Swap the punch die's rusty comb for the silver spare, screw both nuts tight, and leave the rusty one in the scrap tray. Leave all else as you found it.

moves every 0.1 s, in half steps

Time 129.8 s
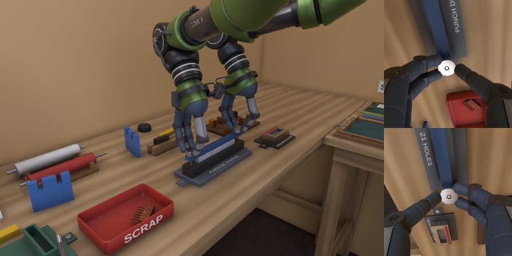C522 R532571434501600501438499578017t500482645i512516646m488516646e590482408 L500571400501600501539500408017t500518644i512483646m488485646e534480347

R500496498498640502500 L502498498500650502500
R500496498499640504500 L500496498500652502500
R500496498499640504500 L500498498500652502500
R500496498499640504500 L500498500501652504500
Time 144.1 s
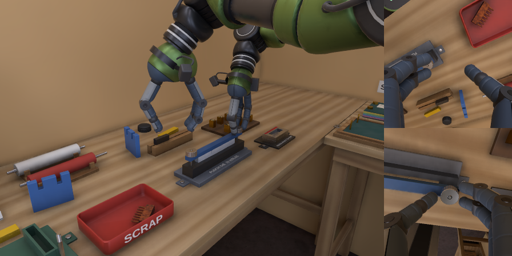C522 R531572434500600500545500589029t500477645i512523647m488522646e607490402 L491551387500600500403500475046t500532645i512469647m488469647e552494316

Rt500500501
L499496496
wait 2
Rt500499501
hold
Rt500505500i500494499m500496500
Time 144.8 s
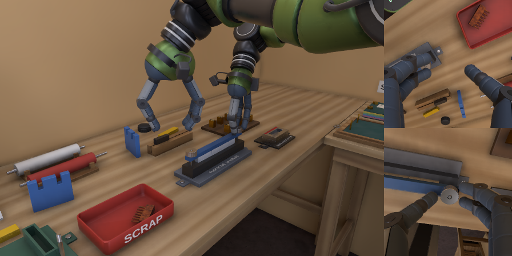C522 R531572434500600500545500589029t500477645i512523647m488522646e607490402 L491551386500600499403500476046t500532645i512469647m488469647e552495316

hold
R504502499502502500500t500505500i500495500
Rt500505500i500495500m500496500
R504502499502504500500i500501500m500496500
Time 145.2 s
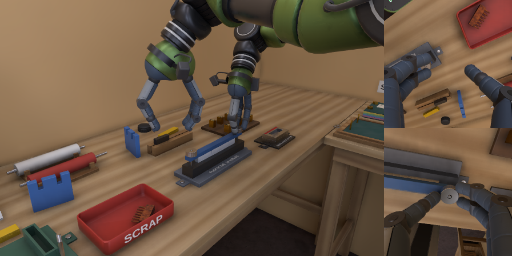C522 R531572434500600500545500589020t500481646i512518647m488519646e607490402 L491551386500600499403500476046t500532645i512469647m488469647e552495316

Rt500505498i500496498m500497499
R502504498500510498500t500518491i500486494m500488495
R502504498500518498500t500528484i500477490m500479490
R502502500500528500500t500530482i500475488m500477489
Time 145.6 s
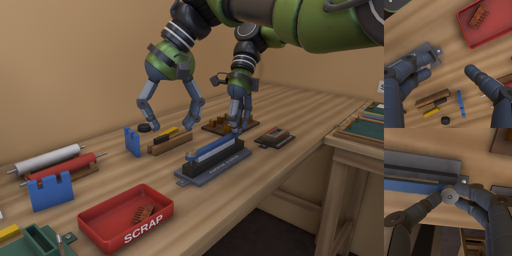C522 R531572433501600500549500587015t500484644i512517646m488516645e608490402 L491551386500600499403500476046t500532645i512469647m488469647e552495316

R502500500502536500500t500529484i500474489
R504500499500542500500m500477490
R504500499500546500500i500475489
R506500499498548500500m500476489
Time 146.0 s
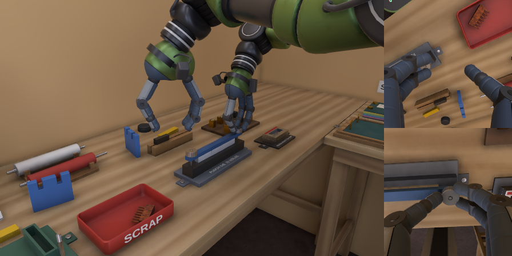C522 R531572434500600501567499574014t500485644i512515646m488517645e611492399 L491551386500600499403500476046t500532645i512469647m488469647e552495316

R506500499498546500500
R506500497498544500500
R506500497500538500500i500479490m500475489
R507500495500530500500
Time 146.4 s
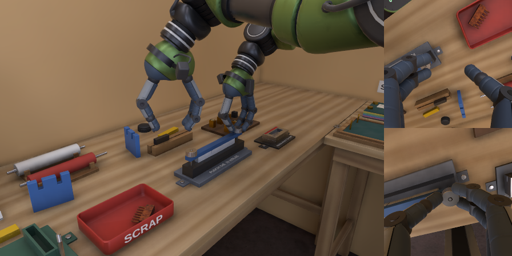C522 R530572434500600500583500556014t500485644i512513645m488518646e614493397 L491551386500600499403500476046t500532645i512469647m488469647e552495316

hold
Ri500482491m500473488
hold
hold
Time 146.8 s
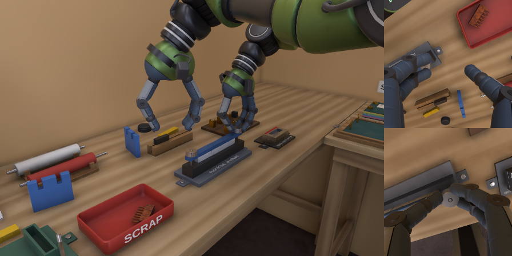C522 R530572435500600501587500550013t500485644i512511645m488518646e615493396 L491551386500600499403500476046t500532645i512469647m488469647e552495316

R509502493498508500500
R509502491498516500500
R509502491498526498500
R511502489500536498500i500485493m500472487
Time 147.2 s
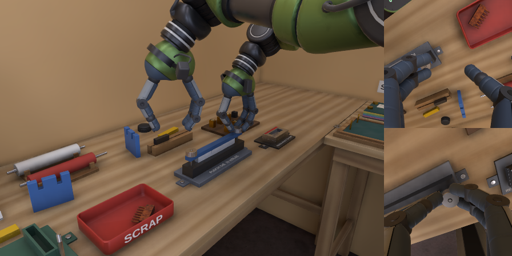C522 R530572435500600500590500543012t500485644i512510644m488518646e616494395 L491551386500600499403500476046t500532645i512469647m488469647e552495316

R511500489500544500500
R510500487500550500500
R510500487498552500500i500488494m500471486
R508500487498554500500
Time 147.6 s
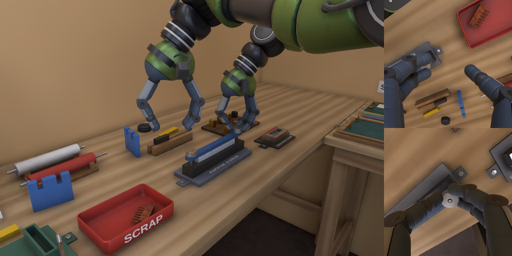C522 R531572435500600501598499519012t500485644i512508644m488519646e619494393 L491551386500600499403500476046t500532645i512469647m488469647e552495316

R508500487498544500500i500484491m500474489
R508500485498528500500 L501498496
hold
hold
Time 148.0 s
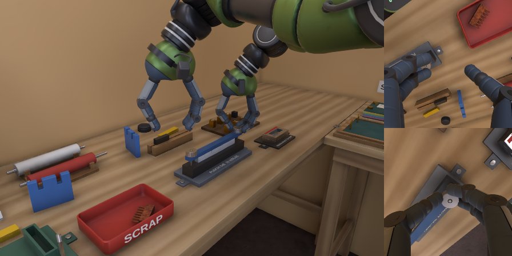C522 R531572435500600501600500500011t500485644i512506643m488519646e621495391 L491551386500600499403500476046t500532645i512469647m488469647e552495315

Rt500528484i500487493m500474489
hold
R501496496500500500500
hold
hold
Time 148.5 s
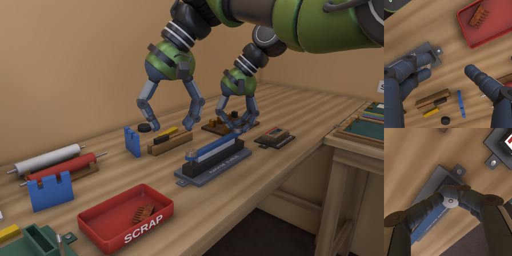C522 R530572436500600501600500501007t500486643i512499639m488520647e620495392 L491551386500600499403500476046t500532645i512469647m488469647e552495315

Ri500498499m500472487
R502498498500500500500i500500501m500471487
hold
hold
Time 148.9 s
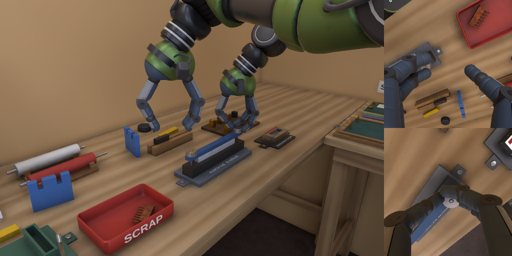C522 R530572436501600501600499502006t500487643i512499640m488521647e620495392 L491551386500600499403500476046t500532645i512469647m488469647e552495315

hold
hold
R502498498500500500500t500526485i500502500m500470486
hold
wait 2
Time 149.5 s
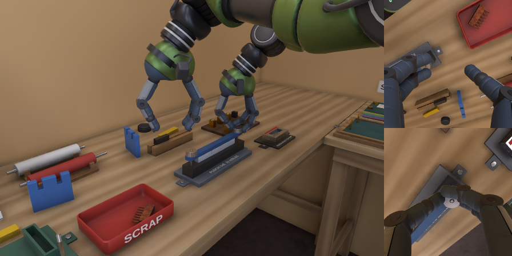C522 R530572436501600501600499503006t500487643i512500639m488522647e619494392 L491551386500600499403500476046t500532645i512469647m488469647e552495316

R509500491498506502500t500523487i500501501m500471487
R512500484496508502500t500511496m500486496
R512502484t500499500i500501500m500500501
R512502484498506500500t500499500i500503500m500502500
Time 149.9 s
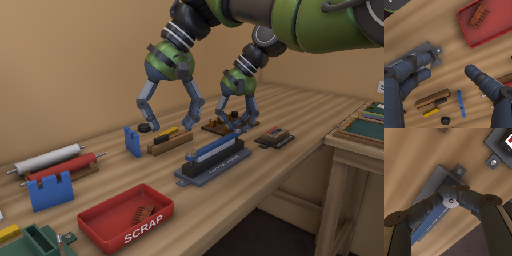C522 R530572436500600500600500500008t500484644i512498639m488522647e620495392 L491551386500600499403500476046t500532645i512469647m488469647e552495316

Rt500498499i500505501m500503500
R508498485t500498499i500507502m500504500
R508488485498500498500t500491500i500524506m500509500
R506474485498498498500t500485502i500533508m500509500
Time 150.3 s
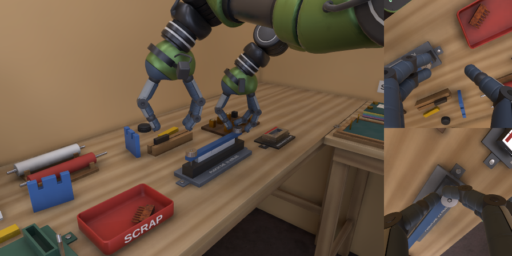C522 R531571435500600501600500499022t500478644i512506640m488528647e621495391 L491551386500600499403500476046t500532645i512469647m488469647e552495316

R511454489498494498500i500540508m500505500
R516438498500490500500t500493501
R527428521500486500500i500507501
R543432537500484500500i500496500
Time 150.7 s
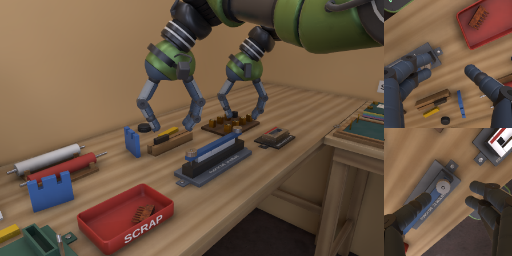C522 R534561435501600500600499505049t500468645i512536646m488532647e623495390 L491551385500600500403500476046t500532645i512469647m488469647e552495315

R552442546498484500500
R554452545500488500500i500496500
R547462538500492500500
R538470529
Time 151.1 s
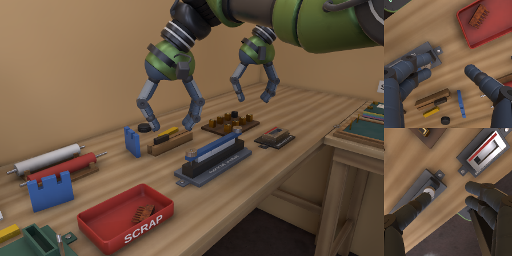C522 R543553443500600500599500512047t500468645i512531647m488532647e626496389 L491551386500600499403500476046t500532645i512469647m488469647e552495316

R524482517
hold
R504498501
hold
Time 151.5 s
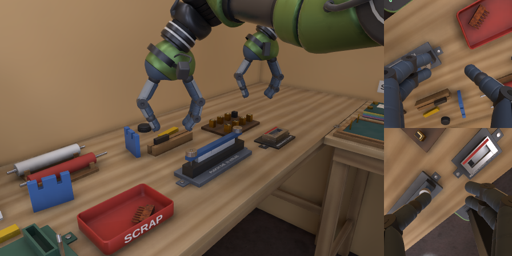C522 R545551445500600500599500512046t500468645i512531647m488532647e627496390 L491551386500600499403500476046t500532645i512469647m488469647e552495316

hold
R502498498
hold
hold
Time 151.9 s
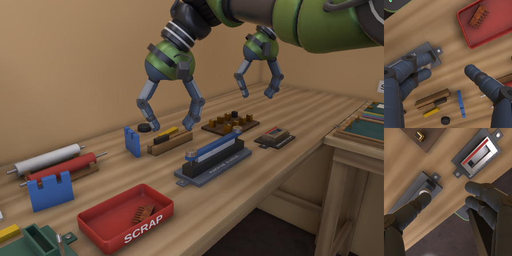C522 R545551445501600500599499512046t500468645i512531647m488532647e627496390 L491551386500600499403500476046t500532645i512469647m488469647e552495316

hold
hold
hold
hold
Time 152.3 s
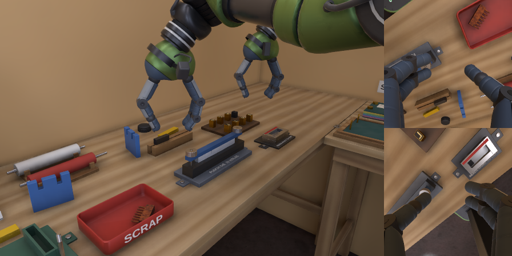C522 R545551445501600500599499512046t500468645i512531647m488532647e627496389 L491551386500600499403500476046t500532645i512469647m488469647e552495316

done
